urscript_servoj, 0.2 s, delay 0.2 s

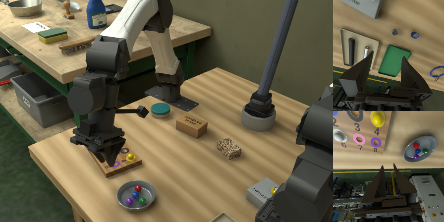R joints 20 29 80 52 94 12, 471 -149 66, 32 5 -94, -14 99 1, 26. L joints 0 26 75 80 89 1, 397 294 111, -2 -2 -100, -1 100 -2, 75. Camera 855 367 599, -64 -55 -53, -66 76 0
servoj([0.3567, 0.5087, 1.3972, 0.9072, 1.6363, 0.2069]) # right
rq_move(168) # right
servoj([0.0068, 0.4486, 1.3175, 1.3999, 1.5543, 0.0161]) # left
rq_move(0) # left

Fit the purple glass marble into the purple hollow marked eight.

servoj([0.5016, 0.6794, 1.1416, 0.9381, 1.6976, 0.4186]) # right
